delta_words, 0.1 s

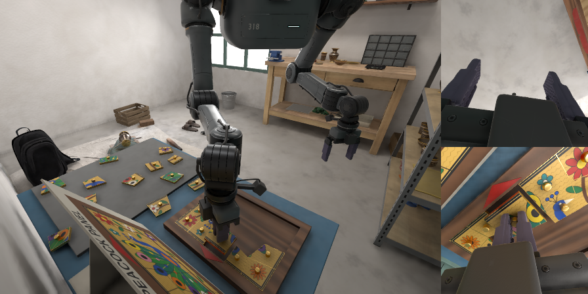R 0 436 340, 0 100 1, -38 -1 93, 11. L 466 444 704, 0 100 0, -99 0 -12, 94. Base. Camera 496, 0 49 87, 100 0 0

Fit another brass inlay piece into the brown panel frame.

R down 1 tipaway 0 close 11 L right 0 tipaway 0 B500500500
